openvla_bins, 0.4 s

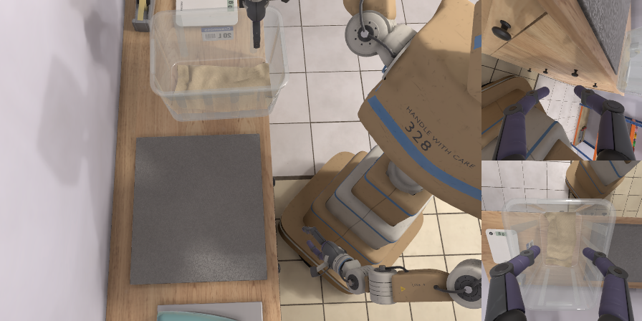R 40 -349 1170, 3 31 95, 3 95 -32, 70, tips 0 -44 146, 0 43 147. L 205 233 1332, -48 -33 82, -30 -81 -50, 40, tips 0 28 146, 0 -28 147. Camera 1328, 0 -32 -95

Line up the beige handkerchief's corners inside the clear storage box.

done
